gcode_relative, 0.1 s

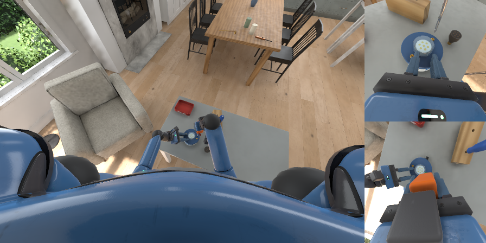R 424 -89 252, 34 10 -94, 29 -96 0, 46. L 414 -8 83, 20 -81 -56, -97 -24 -1, 30. Base. Camera 92 3 932, 47 2 -88, 5 -100 0

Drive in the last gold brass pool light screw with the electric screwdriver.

T1 G91 G1 X1.5 Y5.1 Z8.8 A0.1 B-0.2 C-0.4 S36.2
